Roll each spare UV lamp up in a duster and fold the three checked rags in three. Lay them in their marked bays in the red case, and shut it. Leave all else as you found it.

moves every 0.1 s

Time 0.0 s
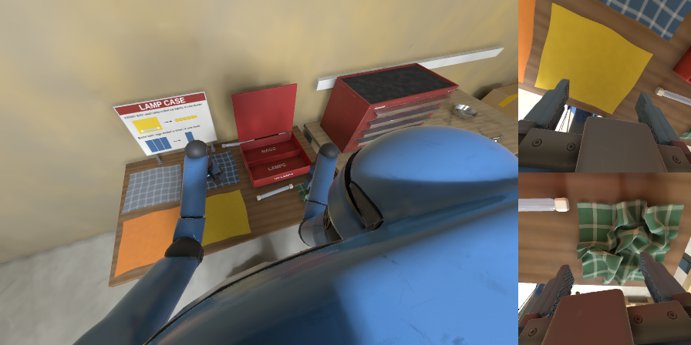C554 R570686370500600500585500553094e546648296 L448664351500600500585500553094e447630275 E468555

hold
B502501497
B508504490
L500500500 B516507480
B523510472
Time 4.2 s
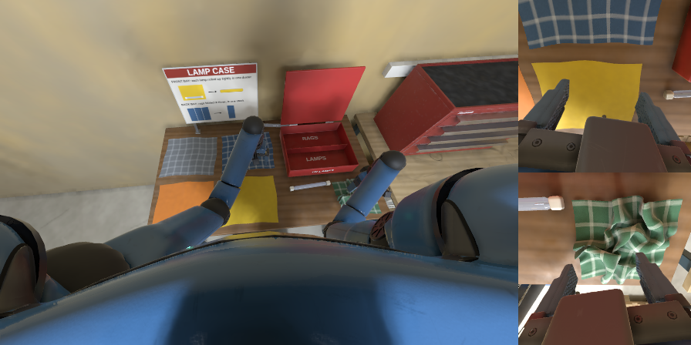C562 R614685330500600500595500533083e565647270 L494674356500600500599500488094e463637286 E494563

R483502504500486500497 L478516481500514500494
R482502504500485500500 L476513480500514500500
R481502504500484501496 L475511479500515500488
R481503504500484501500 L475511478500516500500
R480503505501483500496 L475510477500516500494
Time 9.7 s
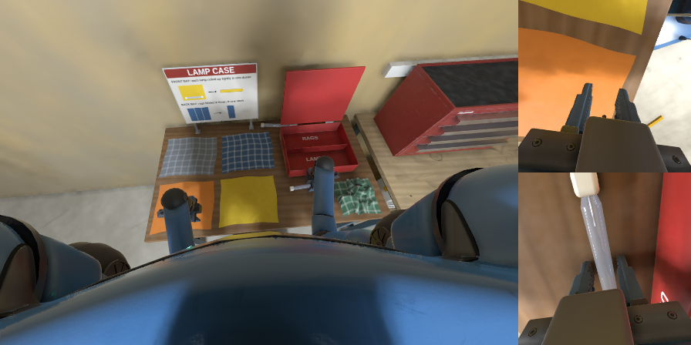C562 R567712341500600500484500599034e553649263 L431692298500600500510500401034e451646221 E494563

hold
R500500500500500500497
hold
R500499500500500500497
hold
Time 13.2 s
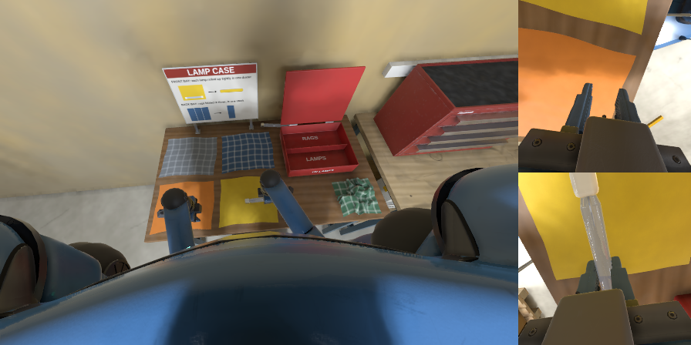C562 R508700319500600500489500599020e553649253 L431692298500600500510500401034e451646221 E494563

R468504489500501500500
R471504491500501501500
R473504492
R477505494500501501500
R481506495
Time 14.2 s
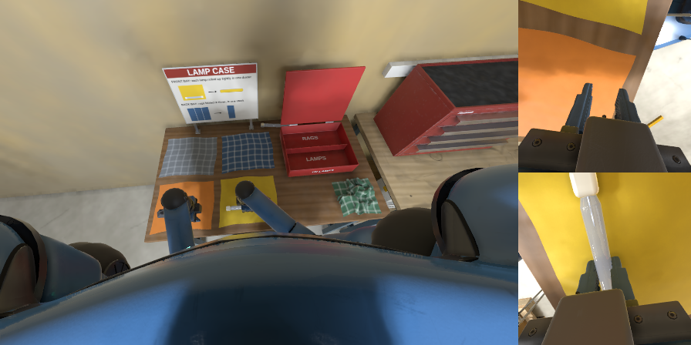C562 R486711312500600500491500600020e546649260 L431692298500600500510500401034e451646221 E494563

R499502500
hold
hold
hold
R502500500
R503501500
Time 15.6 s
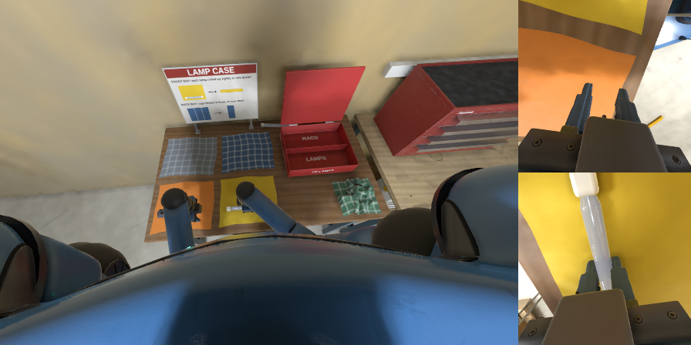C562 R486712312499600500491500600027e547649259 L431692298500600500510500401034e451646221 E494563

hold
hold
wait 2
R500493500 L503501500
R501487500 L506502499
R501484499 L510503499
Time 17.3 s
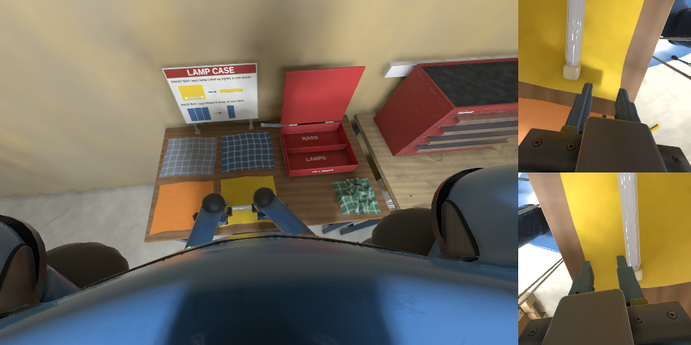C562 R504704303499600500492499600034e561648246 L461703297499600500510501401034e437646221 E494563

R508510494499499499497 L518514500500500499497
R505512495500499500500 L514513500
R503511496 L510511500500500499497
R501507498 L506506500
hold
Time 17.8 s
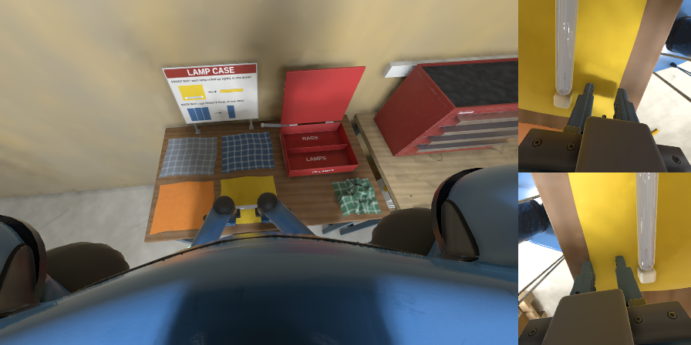C562 R507709300500600500490500599031e563648243 L468709297500600500510500401031e436646224 E494563

R500500500 L500500500
hold
hold
hold
hold
R500502500 L500502500
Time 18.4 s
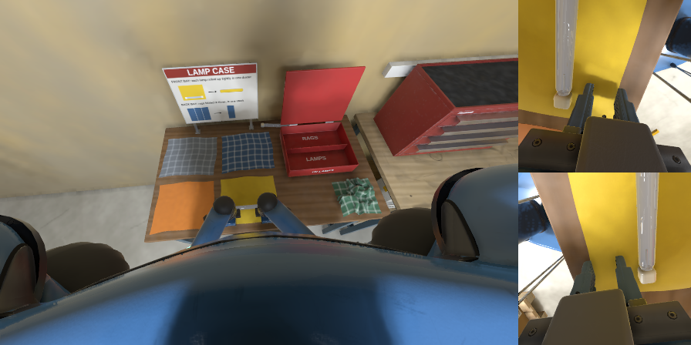C562 R507709300499600500490500599031e563648243 L468709297501600500510500401031e436646224 E494563

R500506500 L500507500
R500507500 L500508500
R500504500 L500505499
R500502500 L500503500
L500502500
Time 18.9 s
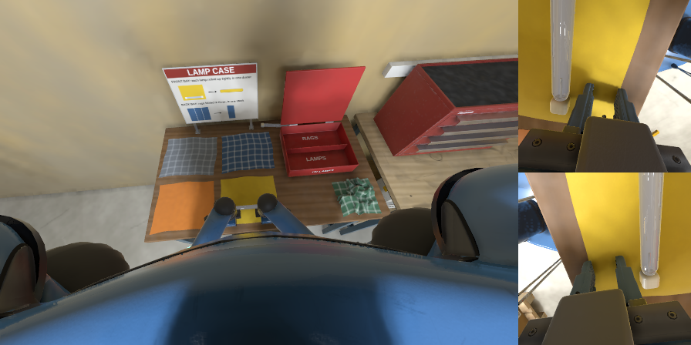C562 R507712300500600500490500599031e563648243 L468712297501600500510500401031e436646224 E494563

R500501500 L500503500
hold
L500502500
R500501500
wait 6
R500501500500500500493 L500502500500500500493
hold
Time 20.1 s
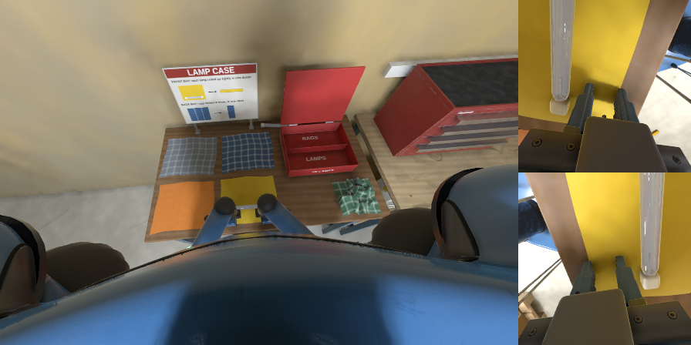C562 R507712300500600500490500599031e563648244 L468712297500600500510500401031e436646224 E494563

hold
R500501500500500500504 L500502500500500500490
hold
L500502500500500500509
hold
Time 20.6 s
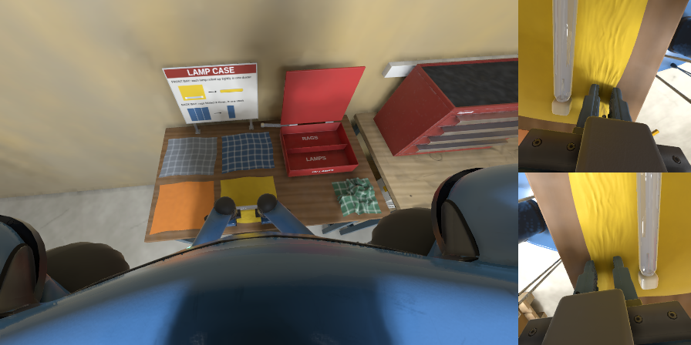C562 R507712300500600500490500599025e563648244 L469712297500600500510500401017e436646224 E494563

R500502500
hold
R500501500
R500501500500500500494 L499502499500500500492
hold
hold
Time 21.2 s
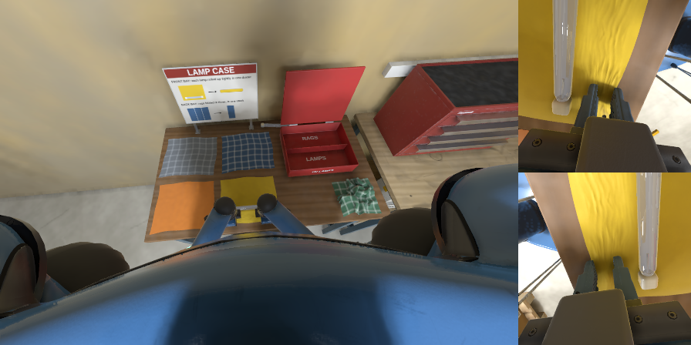C562 R507712300500600500490500599024e563648244 L468712297500600500510500401018e436646224 E494563

L500502500
L500503500500500500503
hold
R500501500500500500495 L500502500500500500496
hold
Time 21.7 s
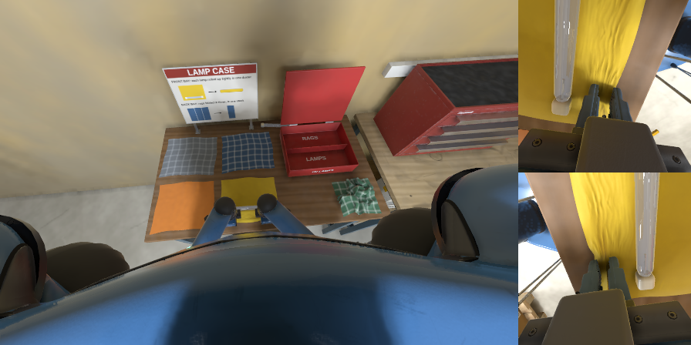C562 R507712300500600500490500599015e563648244 L469712297500600500510500401021e436646224 E494563

hold
R501502500
hold
R500501500
R500501500500500500495 L499502500500500500495
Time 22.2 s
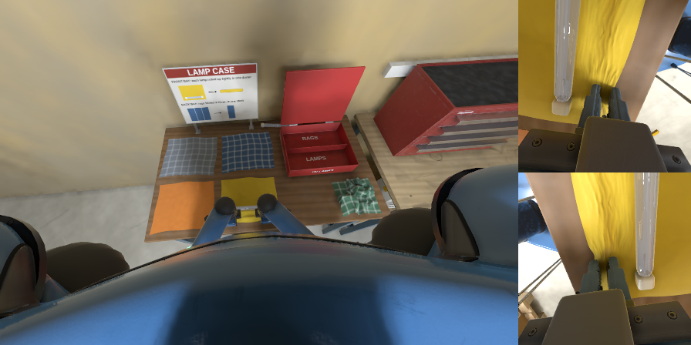C562 R507712300500600500490500599014e563648244 L469712297500600500510500401010e436646224 E494563

hold
R501502500499500500495
hold
R500501500
hold
R501501500500500500497 L500503500500500500496
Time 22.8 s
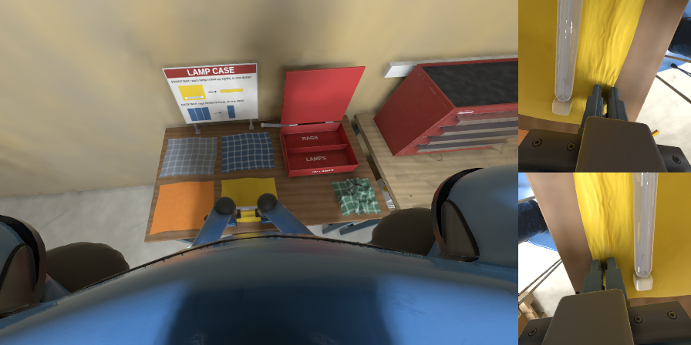C562 R507712300499600500490500599009e563648244 L469712297501600500510500401010e436646224 E494563

L499502500
R500501500500500499505 L499502500500500500496
hold
R501501500
hold
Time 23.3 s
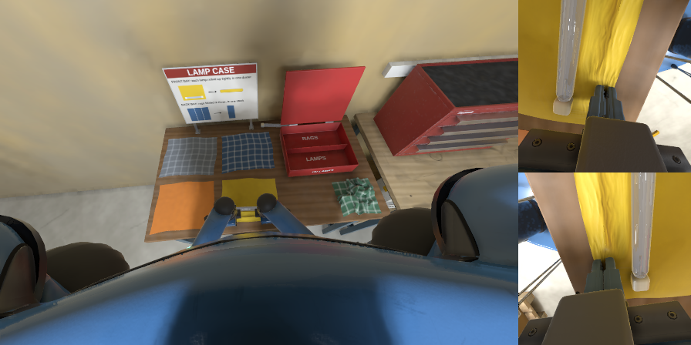C562 R507712300500600500490500599005e563648244 L469712297501600500510500401004e436646224 E494563

R501501500500500500495 L499503499500500501495
R501502500
hold
L499502499
R501501500
L499503500
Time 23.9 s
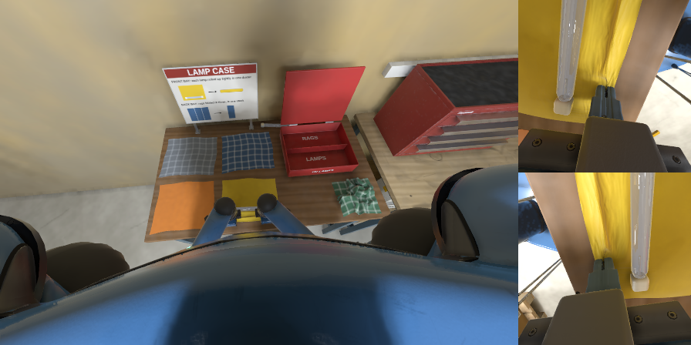C562 R507712300500600500490500599002e563648244 L469712297501600501510501401001e436646224 E494563

hold
R501502500
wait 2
R500500501 L499500500
R500498501 L499498501
R500495501 L499495502
R500493501 L499492502
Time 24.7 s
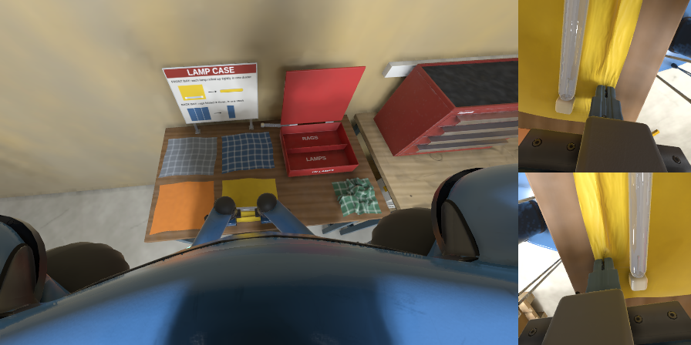C562 R507711300500600500490500599002e563648243 L469711297500600500510500401001e436646224 E494563

R500493502 L499492502
R500493503 L499492503
R500493504 L499491505
R500493505 L499491506
R500493506 L499492508
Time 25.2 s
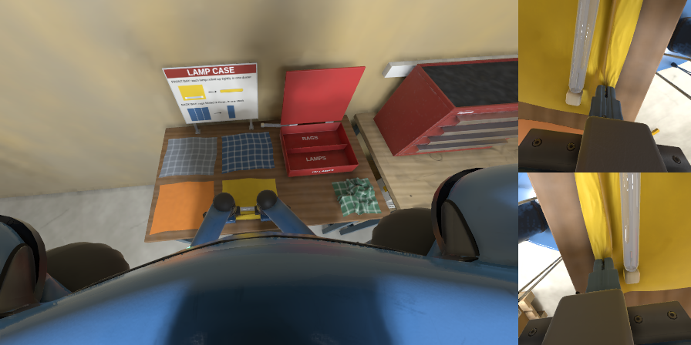C562 R506707302500600500490500599002e562648244 L468706300500600500510500401001e437647226 E494563

R500494507 L499493509
R500495508 L499494509
R500496508 L498496509
R499498508 L498498510
R499499508 L499499510
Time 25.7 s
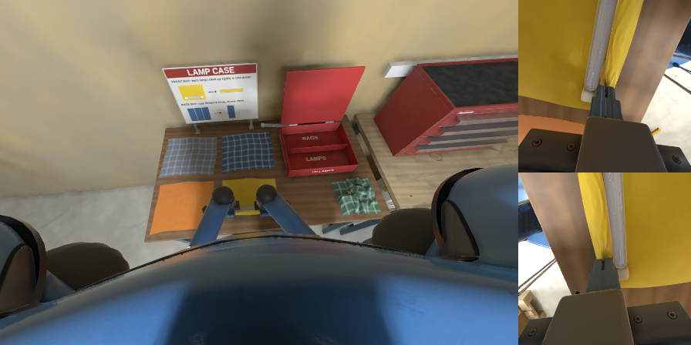C562 R506704306499600500490500599002e559648247 L468703305500600500510500401001e440648230 E494563

R500501508 L499501510
R500502508 L498502509
R500502507 L498504507
R500503505 L499505506
R500503504 L500505505
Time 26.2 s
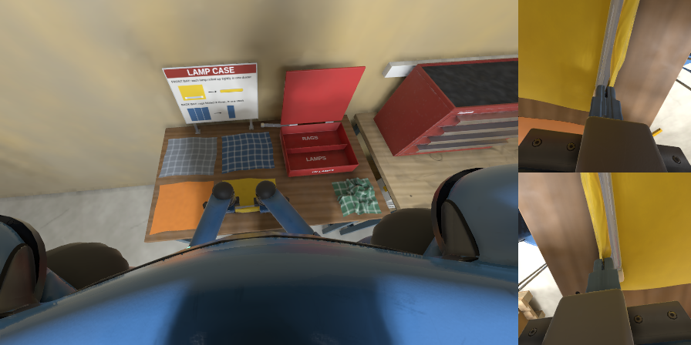C562 R505705310500600500490500599002e557649249 L467705309500600500510500401001e441648233 E494563

R500502504 L499505503
R500500503
hold
R501500500
hold
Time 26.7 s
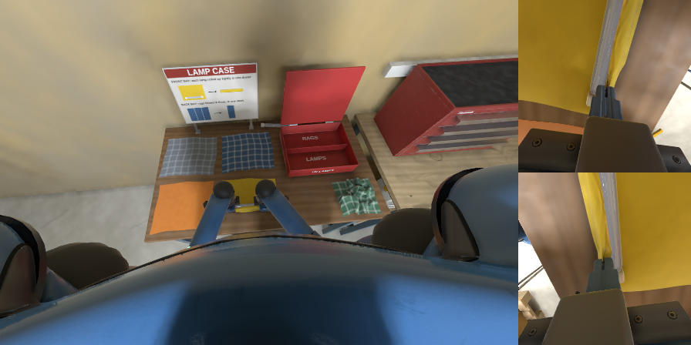C562 R505706312500600500490500599002e556649250 L467706310500600500510500401001e442648234 E494563

hold
hold
R500499501 L500499501
R500497503 L500497502
R500497504 L500496503
R499497505 L500496504
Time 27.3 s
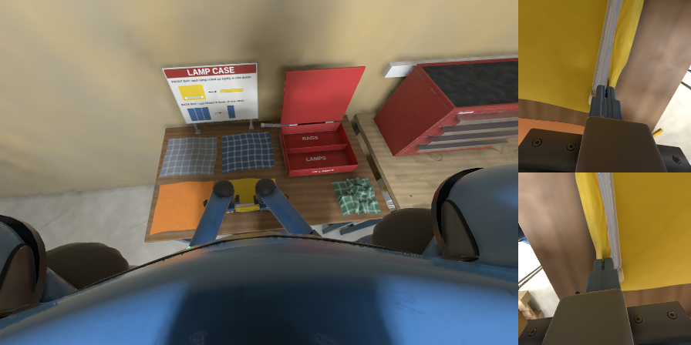C562 R505705313500600500490500599002e556649250 L467705311500600500510500401001e442649235 E494563

R499497506 L500497505
R500498506 L499498506
R500499507 L499499506
R499500507 L499500506
R499500506 L499501506
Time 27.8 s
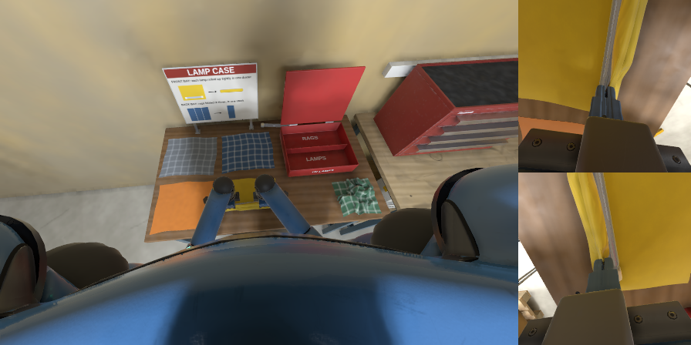C562 R505704316500600500490500599002e553649253 L467704315500600500510500401001e443649238 E494563

R500501506 L499501506
R500501505 L500501505
R500501504 L500501503
R500501502 L499501502
hold
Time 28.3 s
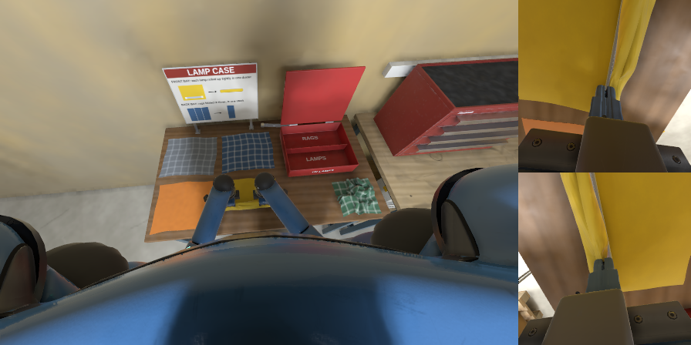C562 R505705319500600500490500599002e552649254 L467705317500600500510500401001e444649240 E494563

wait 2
R500500501500500500510 L500500501500500500510
R500500502500500500514 L500500502500500500514
R500500503
R500500503500500500514 L500500502500500500522
R500500502 L500499503
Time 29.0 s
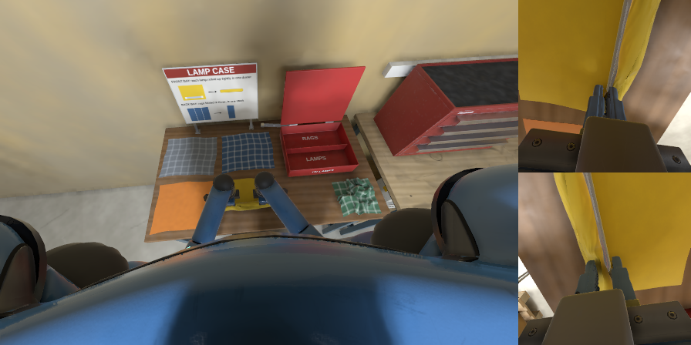C562 R505705320500600500490500599023e552649255 L467705317500600500510500401014e444649241 E494563

R500500502500500500508 L500499503500500500516
R500499502 L499500502
R500499502500500500508 L499500502500500500508
R499500502 L500500502
R499500503500500500507 L500500502500500500508
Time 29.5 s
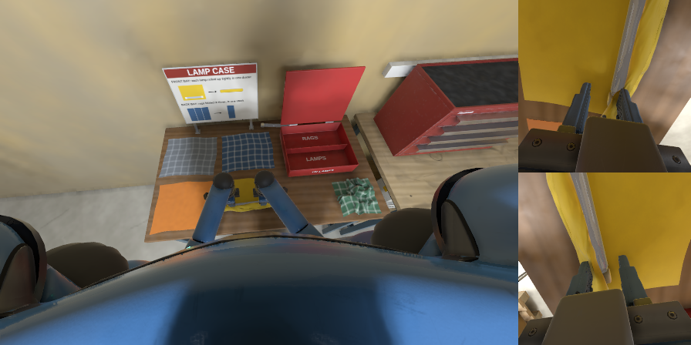C562 R504705321500600500490500599039e551649256 L466705319500600500510500401038e444649242 E494563

L500500502
R500500502 L500500502
hold
hold
R500499500
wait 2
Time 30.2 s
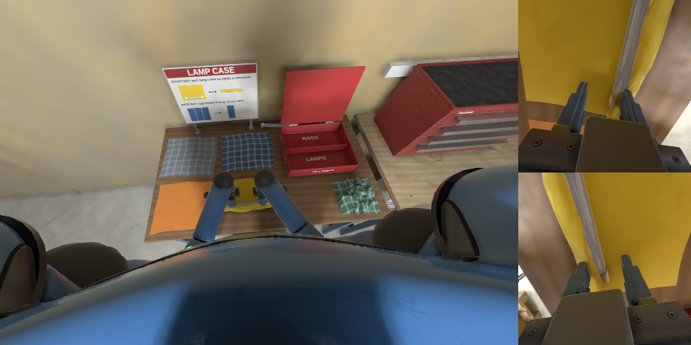C562 R504705322500600500490500599046e551649257 L466705320500600500510500401046e445649243 E494563

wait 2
R500500503 L499499503
R499500507 L499499506
R499499509 L500499507
R499499509 L500499507
R499499508 L499498506
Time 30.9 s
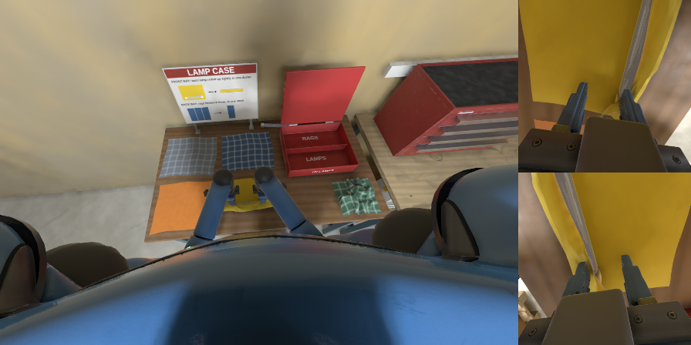C562 R504705325500600500490500599046e549649259 L466705323500600500510500401046e445649245 E494563

R499498507 L499497505
R500495505 L500494504
R500492505 L500492504
R500490504 L499490503
R500489503 L499490502
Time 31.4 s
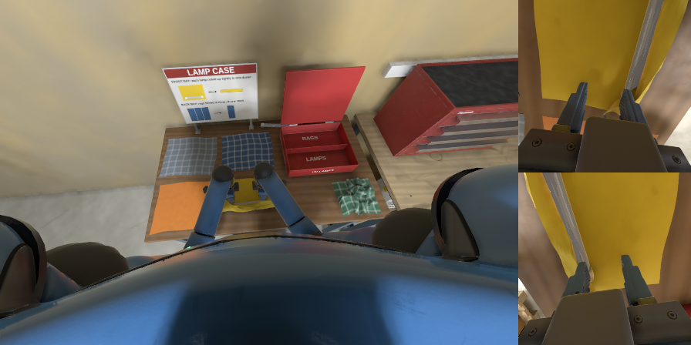C562 R504702328500600500490500599046e548649262 L466701325500600500510500401046e446649248 E494563

R499490502 L500491501
R499491501 L500492500
R500494500 L500495500
hold
hold
hold
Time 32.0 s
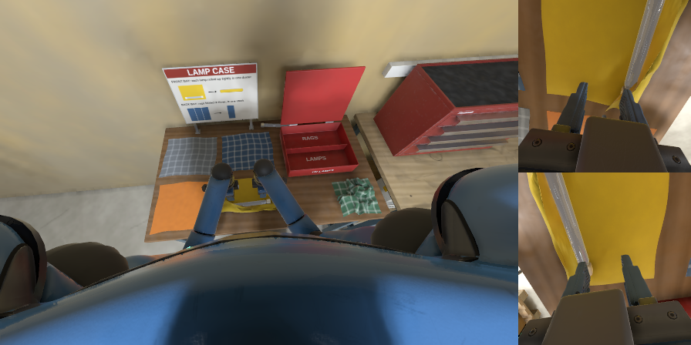C562 R504698329500600500490500599046e547649262 L466698325500600500510500401046e446649248 E494563

hold
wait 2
R502500495500500500497 L504500497500500500497
R504501490 L508501495
R505502487 L510502493
R505502486 L510502491
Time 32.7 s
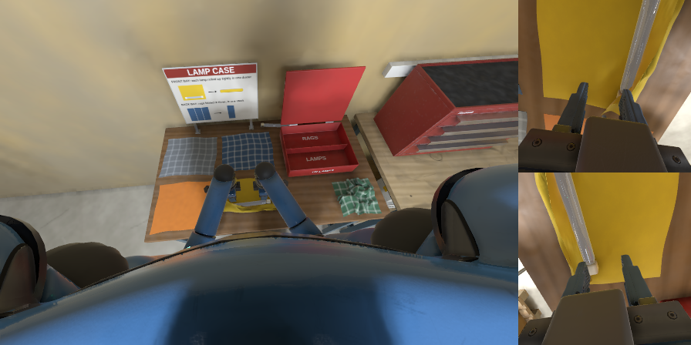C562 R505698325500600500490500599046e549649259 L469699323500600500510500401043e446649247 E494563

R506503485 L510503490500500500497
R506504484500500500497 L510504490
R505505483 L508505489500500500497
R505506482500500500497 L507506488
R505508484 L505506489500500500497
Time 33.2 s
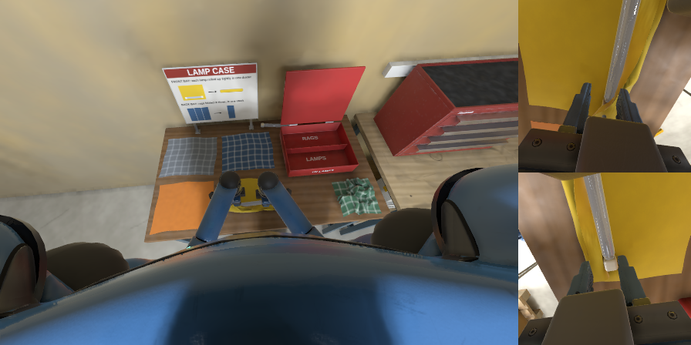C562 R508701316500600500490500599037e554649251 L473701317500600500510500401037e445649243 E494563

R504510488500500500497 L503506491
R502511493 L502506495500500499497
R500511497500500500497 L501506499
R500511499 L500505500499500500497
R500511499500500500497 L500505500
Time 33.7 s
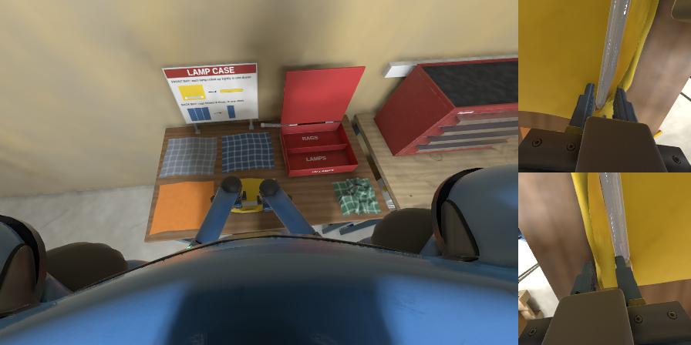C562 R509707313500600500490500599031e557649248 L474704315500600500510500401028e444649241 E494563

R500512499 L500504500500500500497
R501515498499499500497 L500503501
R499500502500500500500 L500500501500500500497
R500499501499500500503
L500499500500500500497
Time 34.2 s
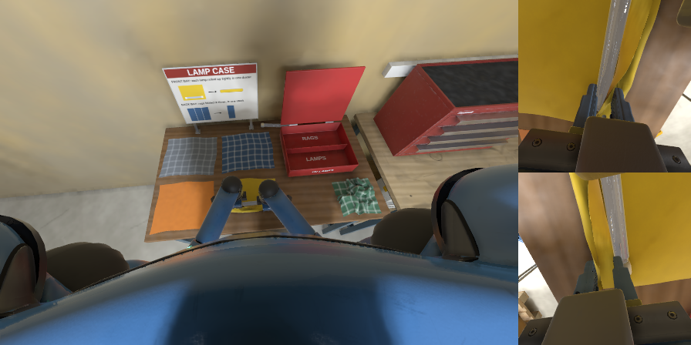C562 R509707313500600502490498599025e557649248 L475705315500600500510500401022e444649241 E494563

hold
L500499499500500500497
R500500500
L500500500500500500497
L500500501
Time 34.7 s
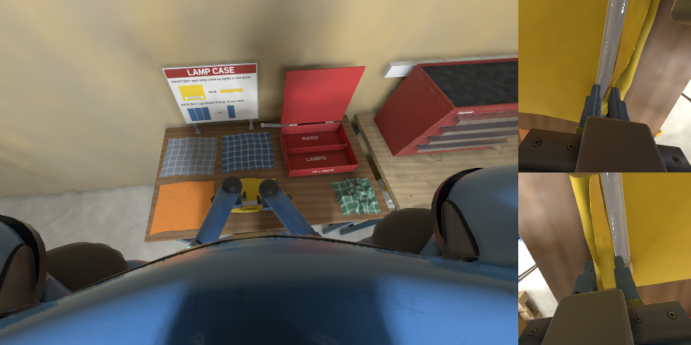C562 R509707313500600501490499599028e557649249 L474705315500600500510500401013e444649241 E494563

L500500501500500500497
hold
L500500499500500500497
hold
L500500500500500500497
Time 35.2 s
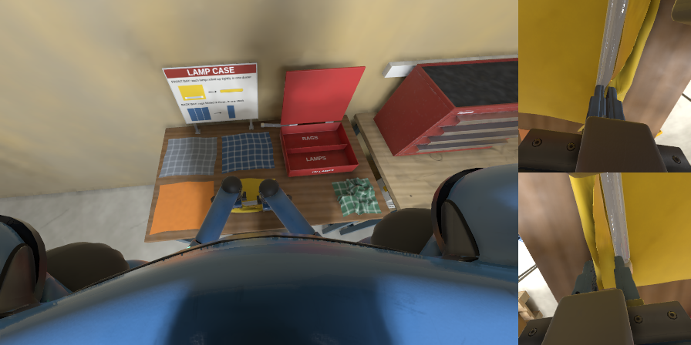C562 R509707313500600501490499599028e557649249 L474705315500600500510500401005e444649241 E494563

hold
hold
hold
hold
L500499500500500500507
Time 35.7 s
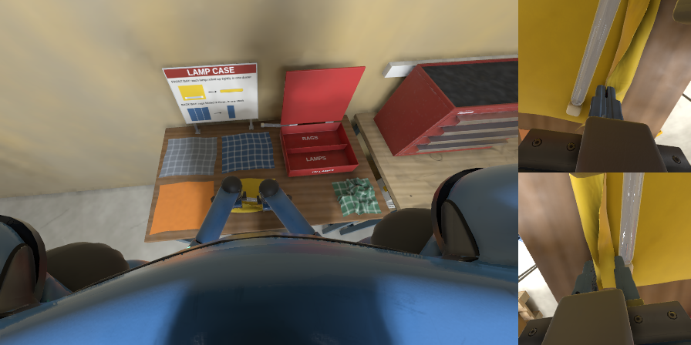C562 R509707313500600501490499599028e557649249 L474705315500600500510500401002e444649241 E494563

hold
hold
hold
hold
R500499499500500500497 L500499500500500500490
L500497500
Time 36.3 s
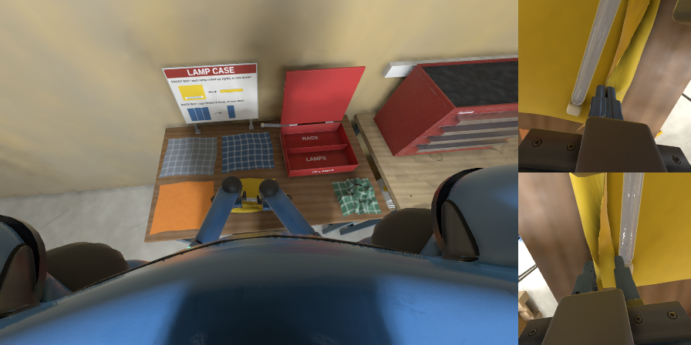C562 R509707313500600501490499599028e557649248 L474705315500600500510500401002e444649241 E494563

R500498499 L499495501
R500498498 L499494502
R500498498 L499494501
R501498499499500500500 L499495501
R501498499 L499496501
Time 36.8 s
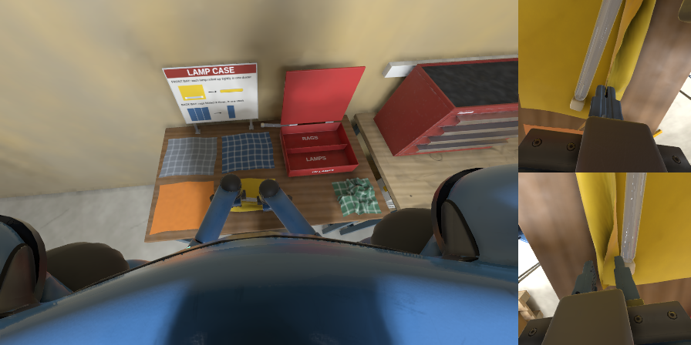C562 R509706312500600500490500599027e557649248 L474702316500600500510500401001e444649242 E494563

R500499499 L500496501
hold
L500499500
hold
hold
R500499500
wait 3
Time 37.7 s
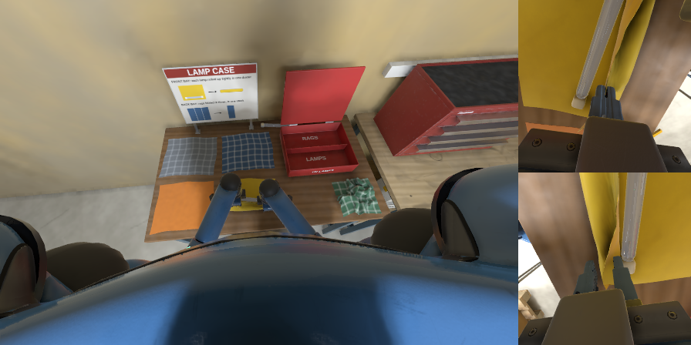C562 R509705312500600500490500599025e557649248 L474701316500600500510500401001e444649242 E494563

R500499500500500500503 L499498501
R500497501500500500506 L499497502
R500495503 L498495502
R499495503500500500509 L498494503
R499495503 L498494503
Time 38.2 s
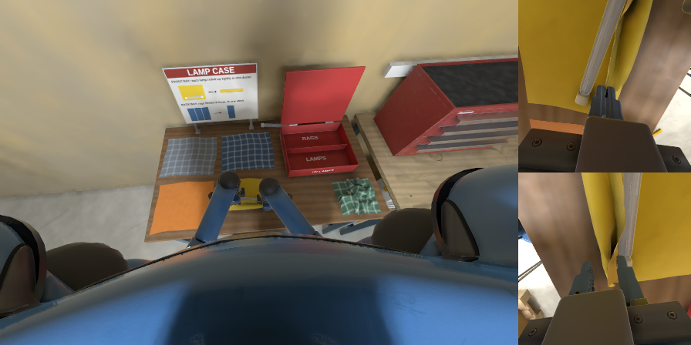C562 R509703313500600500490500600034e556649249 L473699317500600500510500401001e445649243 E494563

R500495503500500500504 L498494503
R500495503 L498494503
R499495503 L498494503
R499495503 L498495503
R500496502 L498496502
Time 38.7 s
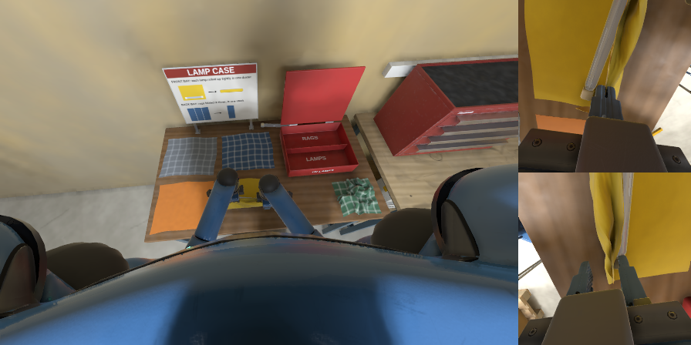C562 R509701315500600500490500600038e555649250 L472696319500600500510500401001e445649244 E494563

R500498501 L499498501
R500500500500500500503
hold
hold
hold
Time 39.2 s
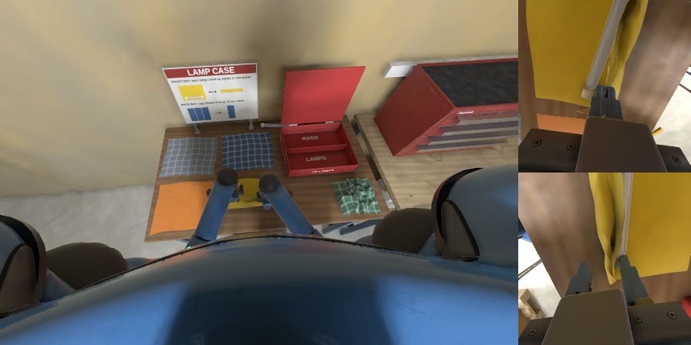C562 R509701315500600500490500599041e555649250 L472696319500600500510500401001e445649245 E494563

hold
hold
hold
R500499500
R499499501500500500497
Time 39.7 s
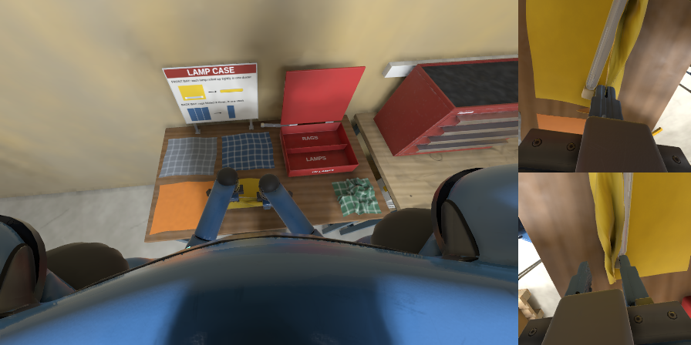C562 R509700315500600500490500599041e555649250 L472696319500600500510500401001e445649245 E494563

R498500503
R497500504
R496500505500500500495
R496499505
R497499504
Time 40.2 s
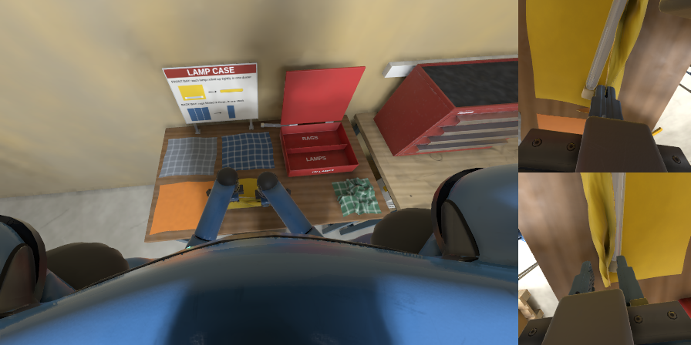C562 R507700317500600500490500599034e554649252 L472696319500600500510500401001e445649245 E494563

R497500504500500500496
R497500504
R496500504
R497500503
R498502502500500500497
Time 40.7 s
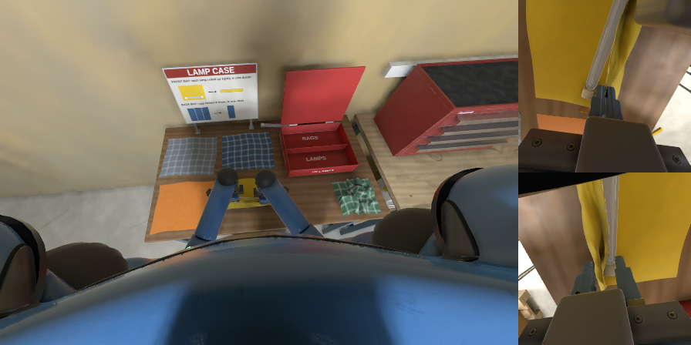C562 R505701319500600500490500599027e552649255 L472696319500600500510500401001e445649245 E494563

R499504501
R500504500
R500505500
R500506500
R500505500
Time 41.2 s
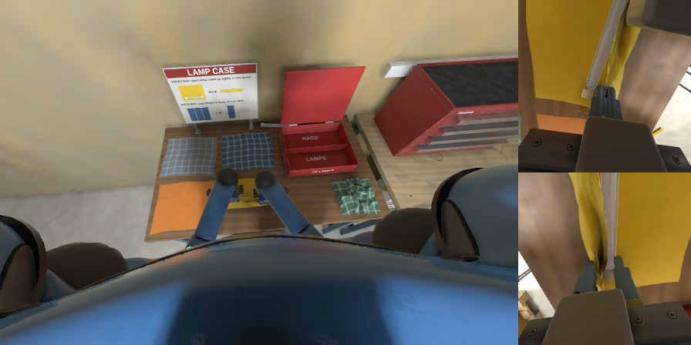C562 R505704320500600500490500599027e552649255 L472696319500600500510500401001e445649245 E494563

R500505500
hold
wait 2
R500500500500500500473
hold
hold
